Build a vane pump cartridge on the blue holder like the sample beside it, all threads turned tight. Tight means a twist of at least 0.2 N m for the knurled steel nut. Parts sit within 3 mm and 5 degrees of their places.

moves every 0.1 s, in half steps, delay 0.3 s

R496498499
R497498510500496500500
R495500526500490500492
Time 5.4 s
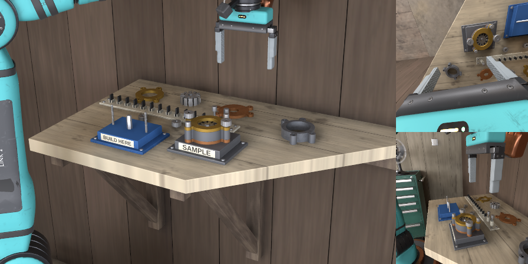C524 R522618608500600500409500542110

R495514550500478500500
R492534575500464500500
R491558595500446500500
R491574609500428500500
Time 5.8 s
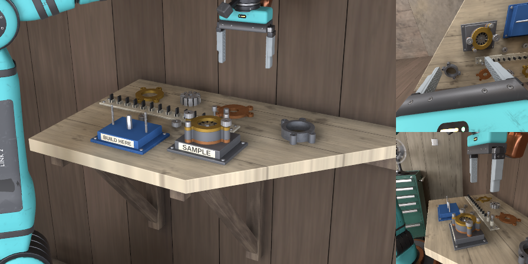C524 R522618611500600500408500539102

R492584616502416501500
R491586618502410501500
R490586615502406501500
R490586615502404501500
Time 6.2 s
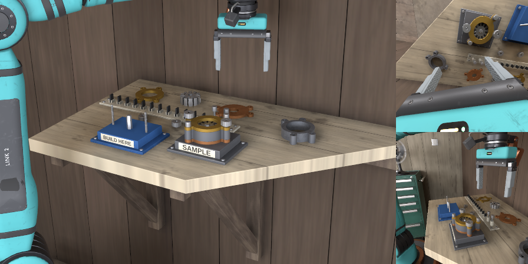C524 R521628627500600499400500507102

R489588617502406501500
R491590618502410501500
R491590611502420501500
R492588599502434501500
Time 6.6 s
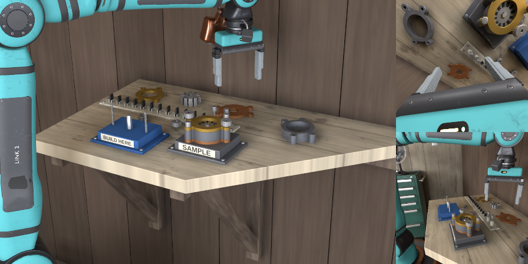C524 R520643647500600499411499454102

R492582575502454501500
R494574546502472501500
R495554519
R497530505
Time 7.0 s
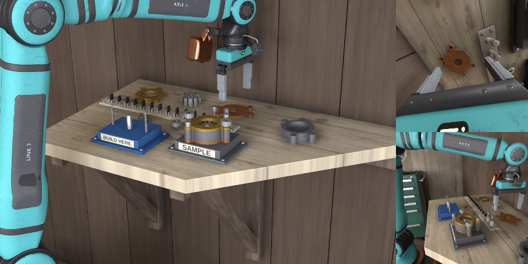C524 R519659665500600500441499420102

R498510499501498498500
hold
hold
hold
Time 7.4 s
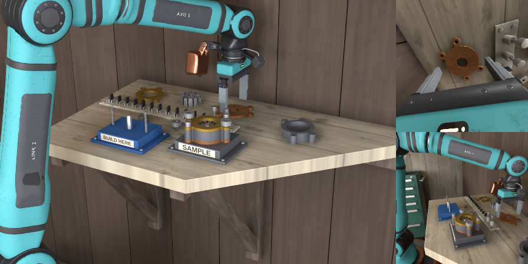C524 R519668669499600500448500415102

hold
R498496499
R496494499
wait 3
R498498499
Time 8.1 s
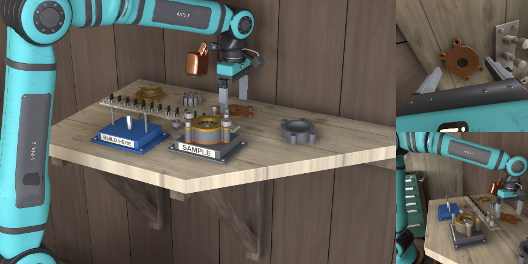C524 R519668669500600500448500414102

R498508499
R496516499
R496522499
R496520499
R499516498
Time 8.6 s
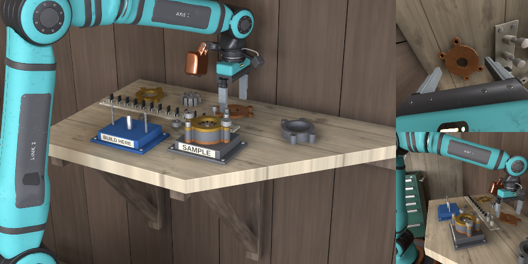C524 R519668669500600500448500414102

R499510498
hold
hold
hold
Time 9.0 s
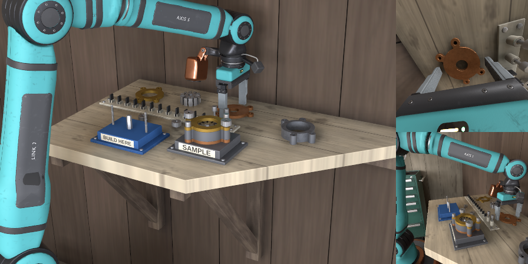C524 R518672669500600500448500414102

R498498499500500500469
hold
hold
R498496499
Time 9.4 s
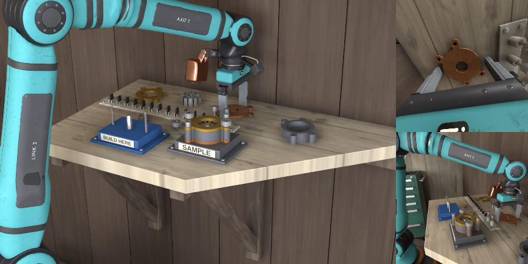C524 R518673669500600500448500414102

R498494499
R498476499
R496452499
R491418495
R478394488
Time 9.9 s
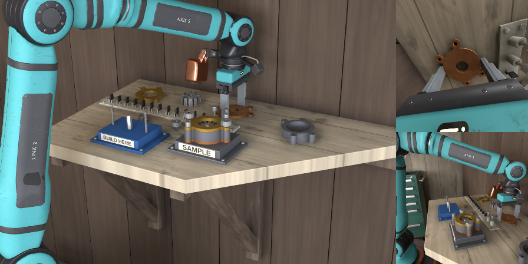C524 R518673669500600500448500414084

R448392469
R414406450
R386434432
R371458424
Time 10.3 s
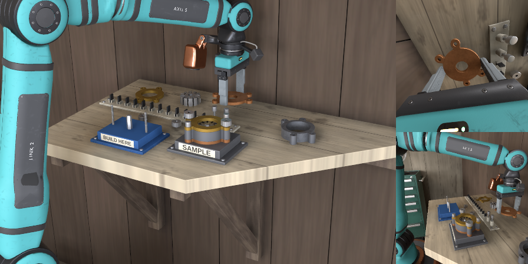C524 R517660668500600500448500414084

R366476420
R364484420
R362486419
R362486419
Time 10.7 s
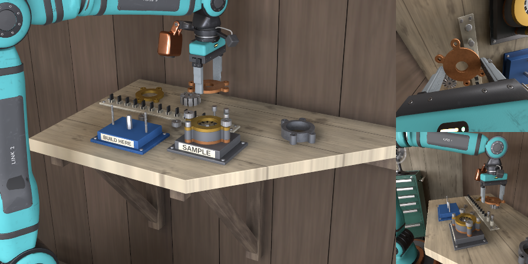C524 R499650657500600500448500414084

R364488420
R367490423
R380494430
R396498439
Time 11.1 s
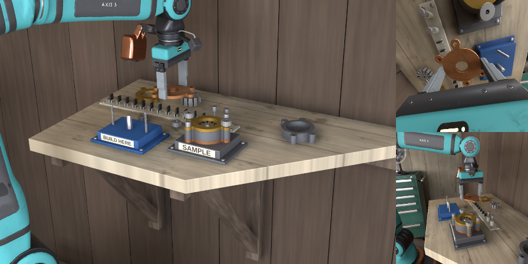C524 R476648644500600500448500414084

R421508454499502502500
R445514466
R470512482
R486504490
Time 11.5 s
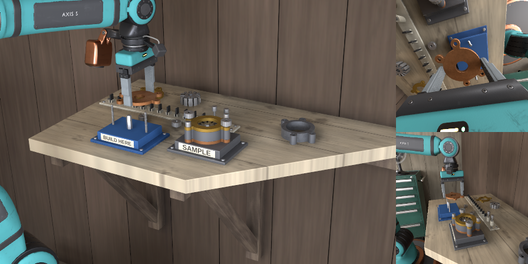C524 R456648633500600500448500414084

hold
R499496498
hold
hold
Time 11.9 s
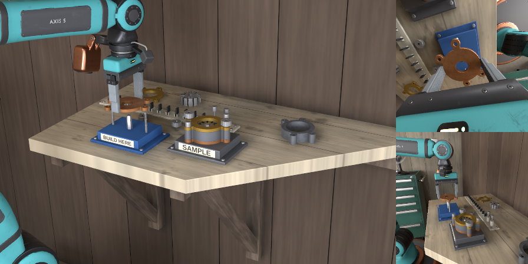C524 R451650630500600500448500415084

hold
R500498500
R500502500
R500506500
R499510498
R499510498
R499510498
R499512498
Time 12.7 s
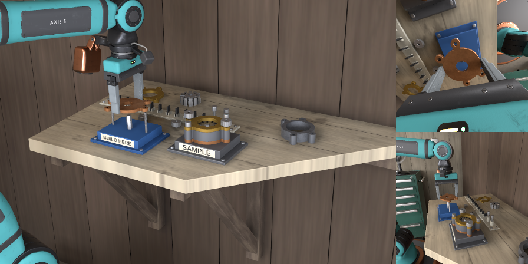C524 R451651630500600500448500415084

R499512498
R499512498
R498510499
R498510499
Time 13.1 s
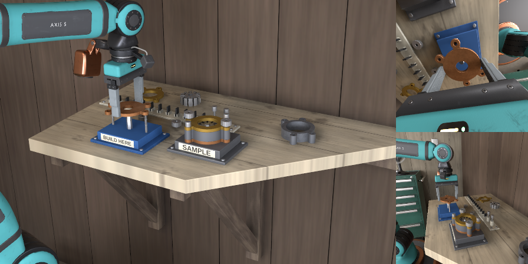C524 R451653630500600500448500415084

R498510499
R499510498
R499512498
R499512498
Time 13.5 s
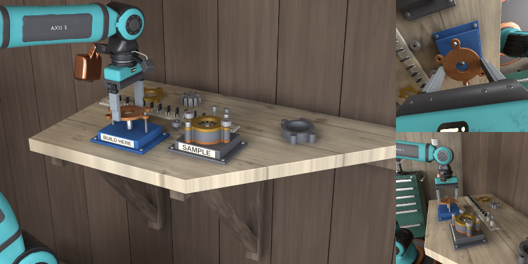C524 R451656630500600500448500415084

R498512499
R498510499
R498510499
R499510498
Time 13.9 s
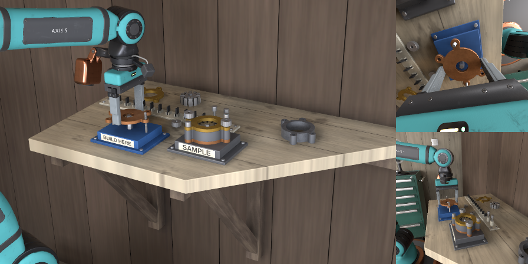C524 R451659630500600500448500415084

R499510498
R499510498
R498510499
R498510499
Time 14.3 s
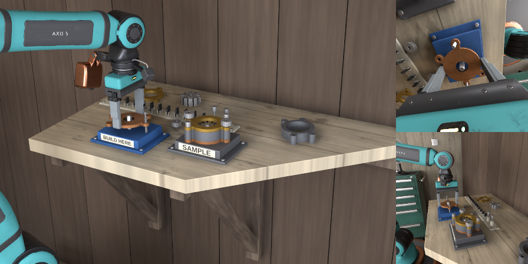C524 R451661630500600500448500415084

R498510499
R499508498
R499504498
hold
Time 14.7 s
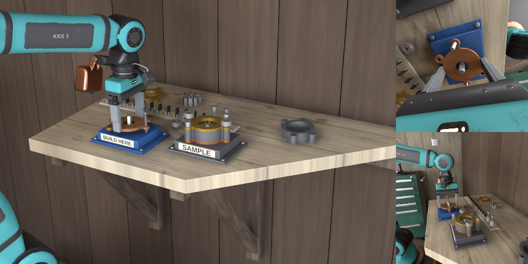C524 R451663630500600500448500415084

hold
hold
R498500499501500498514
hold
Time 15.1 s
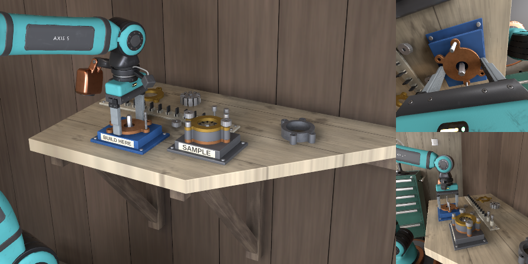C524 R451665630499600500448500415084

hold
hold
R501490498
R501468498
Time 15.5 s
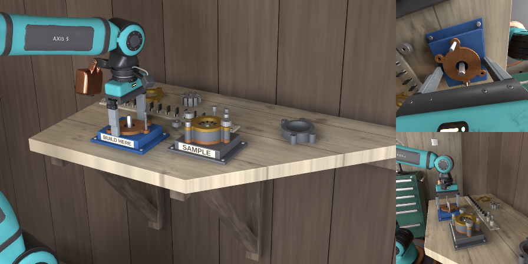C524 R450665630500600500448500415098

R502440501
R506412508500498500500
R517408529500496500478
R542432567500490500500
R566470603499486502500
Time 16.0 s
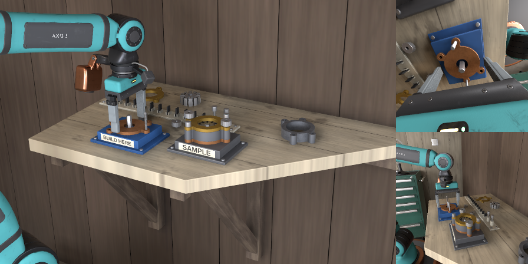C524 R451661630500600500448500415098

R580504625499482502500
R584524633500480500500
R584532633500480500500
R583534632501478498500
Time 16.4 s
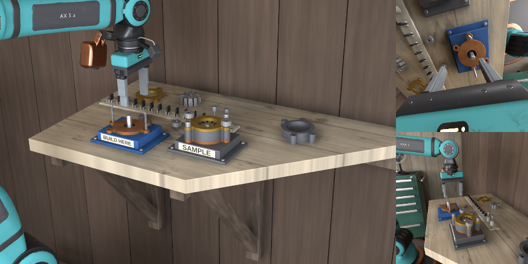C524 R456649639500600500451500413076

R583534632502478501500
R580534627502480499500
R574536617502482501500
R564538602501486498500
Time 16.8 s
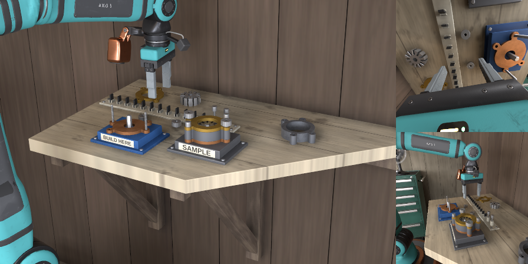C524 R471654661500600499462499408076

R550540582501490498500
R534534557501494498500
R519522530
hold
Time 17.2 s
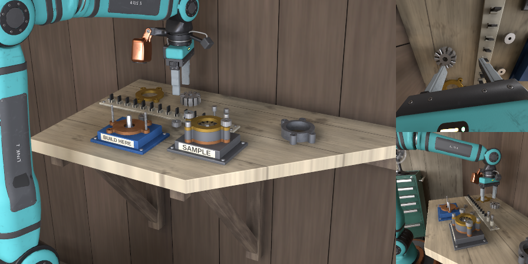C524 R484660682499600499472499404076

hold
R498498499502500501500
hold
hold
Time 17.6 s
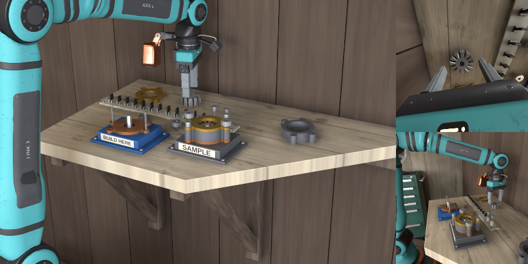C524 R489665689500600499475499403076

R497510497
R497520497
R497528497
R498526499
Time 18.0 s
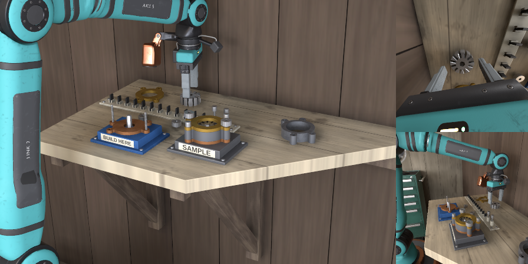C524 R489665689500600500475500403076

R498518499
R498512499500498500500
hold
hold
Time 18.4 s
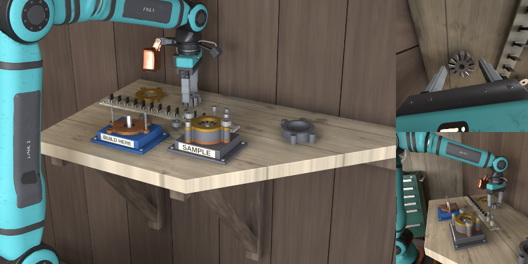C524 R489669689500600500475500403076

hold
hold
R498498499500500500469
hold
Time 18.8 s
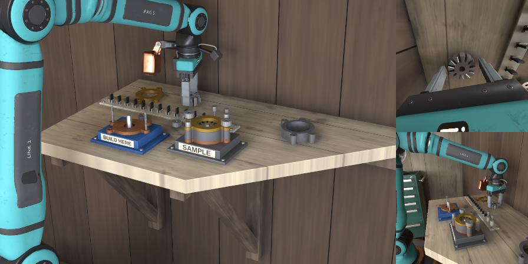C524 R489671689500600500476500403076

hold
hold
R499488498
R497468495
R489446480501498498500
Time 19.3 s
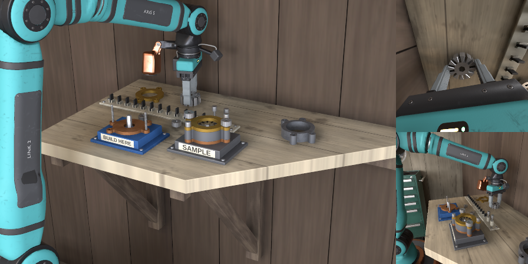C524 R489671689499600500476500403057

R470430457501496498500
R451428427501492498500
R434436399500490500500
R426446383500488500500
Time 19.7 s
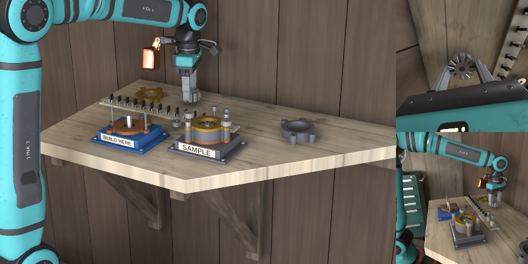C524 R488666688500600500476500403057

R420456373500486500500
R419462370500484500500
R417464370498484501500
R417466370498484501500
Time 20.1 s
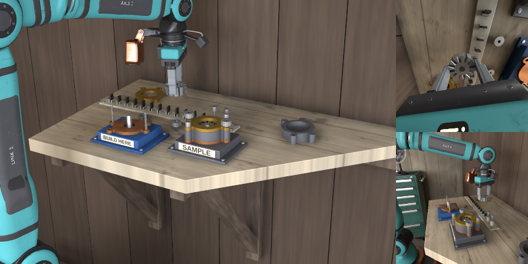C524 R477656672500600500482501402057

R418468372498484499500
R423478378500486500500
R430490390500490500500
R445506413499492502500
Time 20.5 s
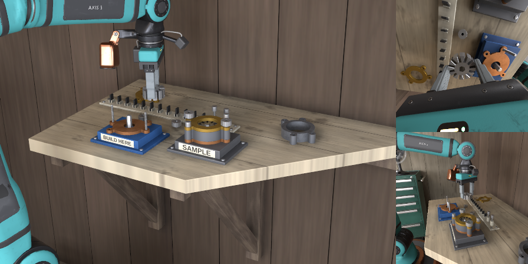C524 R464651650500600500492500400057

R462522440
R478526465
R490518483498498499500
hold
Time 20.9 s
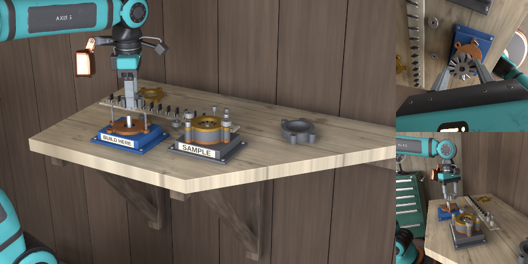C524 R452650633500600501498501400057

R499498498
hold
hold
R499498498
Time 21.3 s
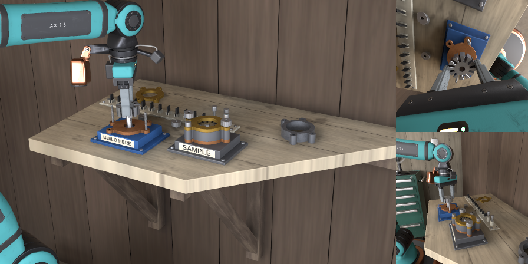C524 R451653630500600500499500400057

R499504498
R499508498
R500510500
R500510500
R498512499
R499514498
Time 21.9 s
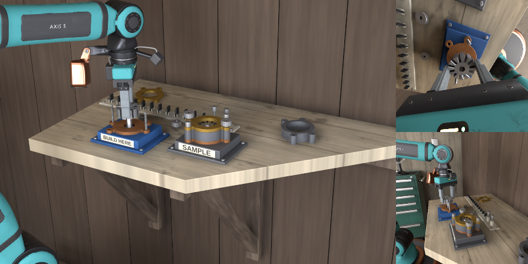C524 R450655630500600500499500400057

R499512498
R499512498
R499512498
R498512499
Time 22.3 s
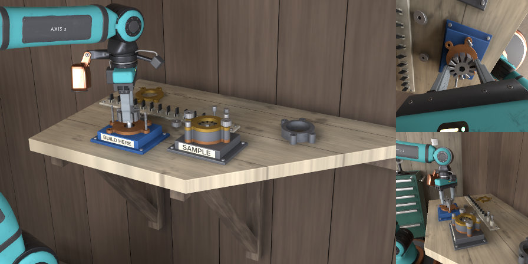C524 R451657630500600500499500400057

R498510499
R498510499
R499508498
hold
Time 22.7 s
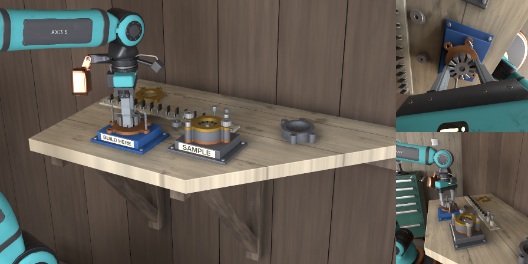C524 R451660630500600500499500400057

hold
R498498499
hold
hold
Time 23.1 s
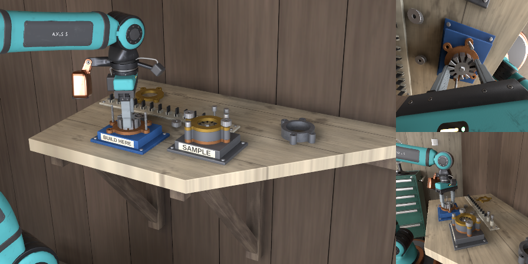C524 R451661630500600500499500400057

R499498498500500500512
hold
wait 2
R498490499
R498470499
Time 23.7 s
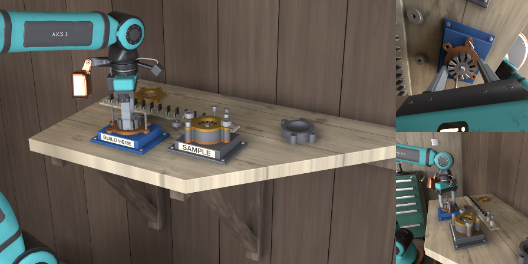C524 R451661630500600500499500400069

R511448499502504501533
R537430500502508501500
R575430499500516500500
R613446502500522500500
R641466501500528500500
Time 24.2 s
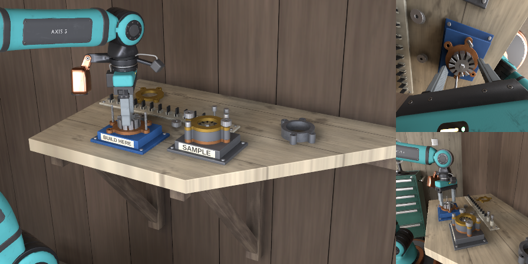C524 R451658630500600500499500400082

R655482500500532500500
R660490499498536499500
R660494499499540498500
R660494499499542498500
